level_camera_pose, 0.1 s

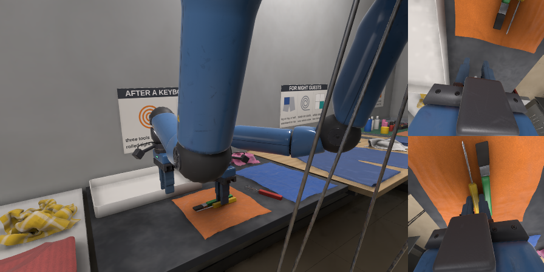R 50 360 684, 0 100 0, -51 0 86, 16. L -130 297 656, 0 100 0, 51 0 -86, 30. Base. Camera 388, -1 20 98, 100 4 0
R513590421500600500449500586016 L467574414500600500551500414030 B500500500

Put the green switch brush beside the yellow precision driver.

R512591421500600500449500586013
